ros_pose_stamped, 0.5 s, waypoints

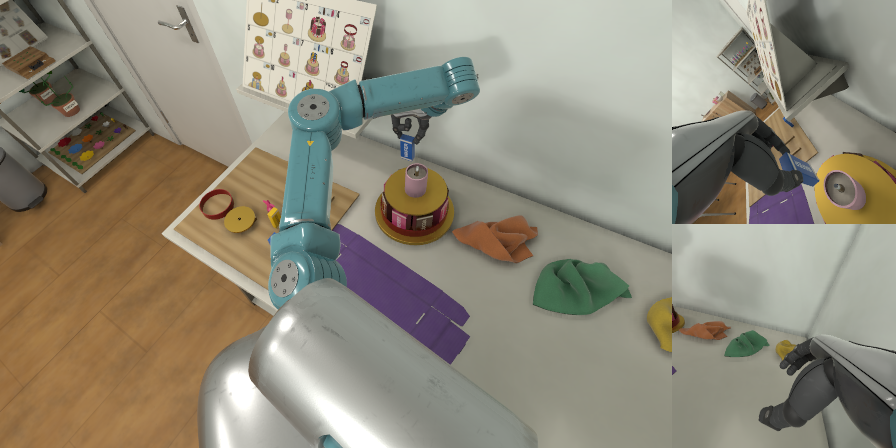R 481 -147 293, -14 40 -90, 94 33 1, 63, tips 15 8 124, 21 85 125, 4 86 125. L 395 588 320, 0 0 -100, 61 -79 0, 16, tips 16 -24 124, 15 -66 125, 7 -45 63. Base. Camera 74 -32 990, 9 56 -83, 94 -33 -12
right_pose: {position: {x: 0.4809, y: -0.1473, z: 0.2929}, orientation: {x: -0.565, y: -0.796, z: -0.129, w: 0.177}}
right_gripper: {position: 0.0629}
right_thumb: {thumb_x: 0.0150, thumb_y: 0.0077, thumb_z: 0.1240}
right_index: {index_x: 0.0215, index_y: 0.0854, index_z: 0.1250}
right_middle: {middle_x: 0.0041, middle_y: 0.0857, middle_z: 0.1252}
left_pose: {position: {x: 0.3949, y: 0.5884, z: 0.3203}, orientation: {x: -0.946, y: -0.325, z: 0.001, w: 0.001}}
left_gripper: {position: 0.0161}
left_thumb: {thumb_x: 0.0159, thumb_y: -0.0242, thumb_z: 0.1242}
left_index: {index_x: 0.0154, index_y: -0.0660, index_z: 0.1255}
left_middle: {middle_x: 0.0065, middle_y: -0.0447, middle_z: 0.0628}
base: {forward: 0.0000, left: 0.0000, turn_left: 0.000}

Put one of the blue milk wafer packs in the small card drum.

right_pose: {position: {x: 0.4816, y: -0.1466, z: 0.2924}, orientation: {x: -0.565, y: -0.796, z: -0.128, w: 0.177}}
right_gripper: {position: 0.0631}
right_thumb: {thumb_x: 0.0149, thumb_y: 0.0080, thumb_z: 0.1239}
right_index: {index_x: 0.0213, index_y: 0.0851, index_z: 0.1250}
right_middle: {middle_x: 0.0042, middle_y: 0.0853, middle_z: 0.1252}
left_pose: {position: {x: 0.3949, y: 0.5889, z: 0.3194}, orientation: {x: -0.946, y: -0.325, z: 0.001, w: -0.001}}
left_gripper: {position: 0.0006}
left_thumb: {thumb_x: 0.0169, thumb_y: -0.0353, thumb_z: 0.1216}
left_index: {index_x: 0.0164, index_y: -0.0562, index_z: 0.1226}
left_middle: {middle_x: 0.0065, middle_y: -0.0448, middle_z: 0.0627}
base: {forward: -0.0003, left: -0.0048, turn_left: -0.028}
